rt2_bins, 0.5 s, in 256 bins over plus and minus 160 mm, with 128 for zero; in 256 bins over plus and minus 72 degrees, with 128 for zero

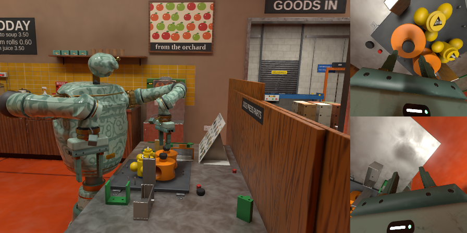R 521 -405 1100, 0 -1 -100, -25 -97 1, 54. L 424 111 1063, 0 1 -100, -93 37 0, 56. Base. Camera 1160 -867 1418, -56 81 -17, 82 57 2

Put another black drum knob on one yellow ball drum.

0 128 128 128 128 128 128 129 129 175 129 128 128 191 119 128 128 128
